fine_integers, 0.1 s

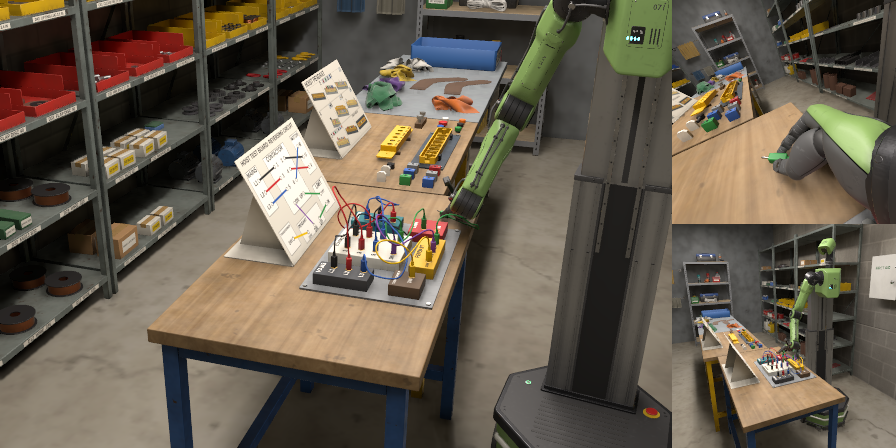R 20 -461 813, -36 -70 -62, -89 46 0, 0, tips 16 35 124, 18 56 126, 6 43 71, -10 40 63. Base. Camera 2055 103 1676, -84 -38 -40, -42 91 1
1996,-46111,81257,11982,-19675,5839,30,1590,3458,12441,1797,5647,12591,648,4330,7118,-987,4039,6300,0,0,0

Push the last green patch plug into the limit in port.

1898,-46180,81650,11964,-19591,5820,0,1690,5258,11841,1897,3847,11891,649,4332,6882,-987,4040,6063,23,0,-1
